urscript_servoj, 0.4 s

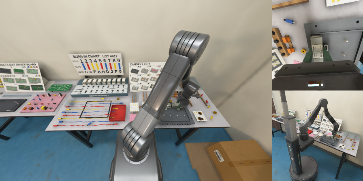R joints 44 45 91 10 41 -141, 385 -369 63, 13 4 -99, -99 1 -13, 34. Torso joints 465. Base. Head 0 45. Camera -87 -2 709, 71 0 -71, 0 -100 0
servoj([0.7704, 0.7812, 1.5880, 0.1803, 0.7147, -2.4678])
rq_move(176)
set_torso([0.465])
set_base([0.000, 0.000, 0.0000])
set_head([-0.0012, 0.7840])

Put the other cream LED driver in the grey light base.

servoj([0.7536, 0.7876, 1.5884, 0.1141, 0.7226, -2.4029])
rq_move(197)
set_base([0.000, 0.000, 0.0004])
